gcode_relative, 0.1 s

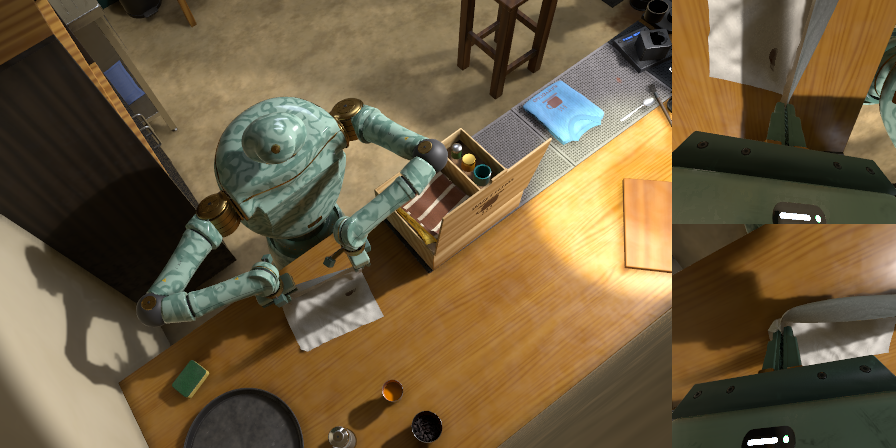R 352 -231 86, 0 10 -100, 22 97 9, 2. L 411 -4 106, 1 -5 -100, -97 23 -2, 2. Base. Camera 1007 -249 1650, -43 16 -89, 60 79 -15

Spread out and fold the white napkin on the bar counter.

T1 G91 G1 X1.5 Y-1.3 Z-0.7 A0.0 B0.0 C0.0 S0.0
T2 G91 G1 X3.3 Y-1.4 Z-1.3 A0.0 B0.0 C0.0 S0.0
